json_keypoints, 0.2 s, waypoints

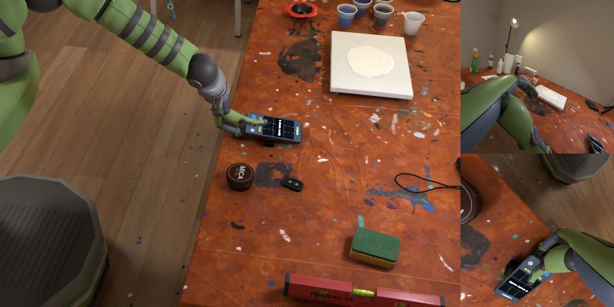R 787 119 35, 82 32 -47, -53 13 -84, 9, tips 15 27 147, 24 50 145, 7 52 145. L 562 373 220, 70 -39 -60, -62 -75 -24, 118, tips 15 27 141, 23 -110 144, 6 -110 144. Camera 873 -955 953, -10 72 -69, 99 16 2
{"right": {"points": [688.7, 79.9, 91.4, 794.9, 117.1, 47.2, 779.5, 120.7, 22.9], "thumb": [14.7, 26.9, 147.3], "index": [24.1, 50.2, 144.7], "middle": [7.0, 51.7, 145.2]}, "left": {"points": [478.3, 419.7, 291.2, 519.5, 320.9, 203.5, 605.1, 424.3, 235.9], "thumb": [15.1, 27.5, 140.9], "index": [23.2, -110.2, 143.8], "middle": [6.1, -110.3, 143.7]}}

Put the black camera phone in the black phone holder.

{"right": {"points": [691.3, 81.9, 99.5, 794.8, 117.5, 48.4, 778.2, 120.4, 24.9], "thumb": [14.7, 27.9, 147.3], "index": [24.1, 50.2, 143.7], "middle": [6.8, 52.0, 145.1]}, "left": {"points": [478.1, 419.6, 291.4, 519.4, 320.9, 203.5, 605.0, 424.2, 236.2]}}
